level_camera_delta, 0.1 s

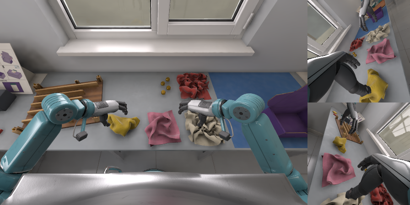R 157 482 243, -6 100 4, -76 -8 64, 80, tips 15 -1 125, 21 94 126, 4 94 125. L -163 482 242, 5 100 4, -76 7 -64, 72, tips 15 -4 124, 21 -90 125, 4 -90 125. Base. Head 0 56. Camera 1426, 0 83 56, 100 0 0

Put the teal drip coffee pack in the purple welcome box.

R499500500500500500499t500500500i500500500m500500500 L499500500500500500499t500500500i500499500m501499500 B497544500
